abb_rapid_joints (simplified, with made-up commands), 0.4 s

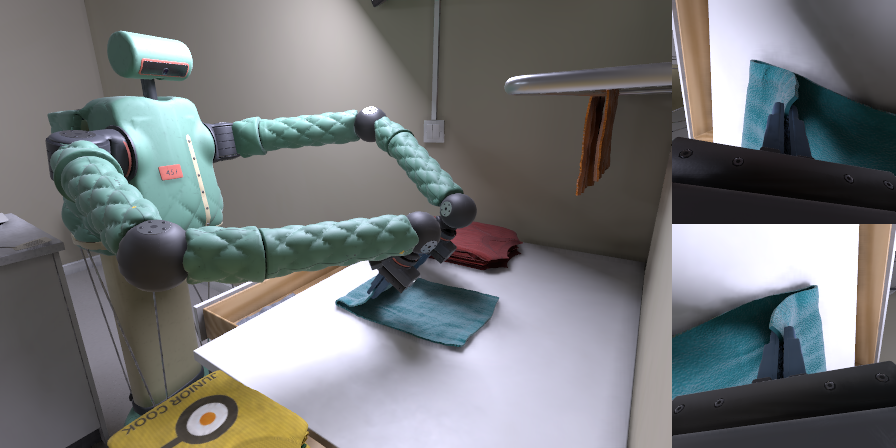R joints 76 22 -84 76 108 -101 -24, 790 -2 863, -56 10 -82, -81 14 57, 3. L joints 97 27 -121 74 122 -95 -61, 826 198 862, -56 10 -83, 81 -15 -56, 3. Torso joints 650. Base. Camera 1134 -758 1285, -48 83 -29, 87 49 -4
T_ROB_R: MoveAbsJ [76.0,21.5,-84.5,76.0,108.1,-101.3,-23.5], v10, fine, tool0;
T_ROB_R: g_MoveTo 2.8;
T_ROB_L: MoveAbsJ [97.5,26.8,-121.4,74.1,122.4,-94.7,-61.0], v10, fine, tool0;
T_ROB_L: g_MoveTo 3.0;
Set_torso [650.0];
Set_base [0.0,0.0,0.0];

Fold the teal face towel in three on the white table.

T_ROB_R: MoveAbsJ [74.7,18.3,-85.4,66.6,110.5,-104.2,-29.2], v100, fine, tool0;
T_ROB_R: g_MoveTo 0.0;
T_ROB_L: MoveAbsJ [93.1,22.0,-121.2,63.7,123.9,-100.1,-65.3], v150, fine, tool0;
T_ROB_L: g_MoveTo 0.0;
